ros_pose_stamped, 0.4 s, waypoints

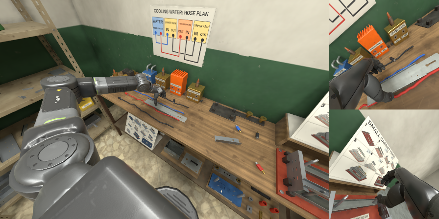R 501 -409 238, 34 -42 -84, 75 -42 51, 33, tips 15 23 124, 24 70 125, 7 71 125, -10 40 66, -22 39 60. L 509 392 79, 4 -7 -100, -100 -1 -4, 73, tips 15 -3 124, 21 -91 125, 4 -91 126, -12 -92 122, -28 -92 108. Base. Head 34 46. Camera 65 45 578, 57 39 -72, 56 -83 -1
right_pose: {position: {x: 0.5009, y: -0.4094, z: 0.2377}, orientation: {x: 0.841, y: 0.464, z: 0.048, w: 0.275}}
right_gripper: {position: 0.0327}
right_thumb: {thumb_x: 0.0149, thumb_y: 0.0229, thumb_z: 0.1241}
right_index: {index_x: 0.0235, index_y: 0.0701, index_z: 0.1249}
right_middle: {middle_x: 0.0065, middle_y: 0.0709, middle_z: 0.1251}
right_ring: {ring_x: -0.0101, ring_y: 0.0401, ring_z: 0.0658}
right_little: {little_x: -0.0217, little_y: 0.0389, little_z: 0.0596}
left_pose: {position: {x: 0.5091, y: 0.3915, z: 0.0787}, orientation: {x: 0.708, y: -0.705, z: 0.038, w: 0.009}}
left_gripper: {position: 0.0732}
left_thumb: {thumb_x: 0.0149, thumb_y: -0.0026, thumb_z: 0.1240}
left_index: {index_x: 0.0214, index_y: -0.0905, index_z: 0.1250}
left_middle: {middle_x: 0.0037, middle_y: -0.0910, middle_z: 0.1256}
left_ring: {ring_x: -0.0123, ring_y: -0.0915, ring_z: 0.1217}
left_little: {little_x: -0.0278, little_y: -0.0917, little_z: 0.1078}
base: {forward: 0.0000, left: 0.0000, turn_left: 0.000}
head: {pan: 0.599, tilt: 0.798}

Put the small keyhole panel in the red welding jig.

right_pose: {position: {x: 0.5009, y: -0.4093, z: 0.2376}, orientation: {x: 0.840, y: 0.464, z: 0.048, w: 0.276}}
right_gripper: {position: 0.0326}
right_thumb: {thumb_x: 0.0151, thumb_y: 0.0232, thumb_z: 0.1241}
right_index: {index_x: 0.0235, index_y: 0.0702, index_z: 0.1249}
right_middle: {middle_x: 0.0065, middle_y: 0.0704, middle_z: 0.1253}
right_ring: {ring_x: -0.0102, ring_y: 0.0406, ring_z: 0.0653}
right_little: {little_x: -0.0215, little_y: 0.0389, little_z: 0.0597}
left_pose: {position: {x: 0.5123, y: 0.3765, z: 0.0425}, orientation: {x: 0.706, y: -0.707, z: 0.039, w: 0.010}}
left_gripper: {position: 0.0730}
left_thumb: {thumb_x: 0.0149, thumb_y: -0.0026, thumb_z: 0.1245}
left_index: {index_x: 0.0213, index_y: -0.0909, index_z: 0.1255}
left_middle: {middle_x: 0.0037, middle_y: -0.0912, middle_z: 0.1256}
left_ring: {ring_x: -0.0123, ring_y: -0.0917, ring_z: 0.1217}
base: {forward: 0.0000, left: 0.0002, turn_left: 0.000}
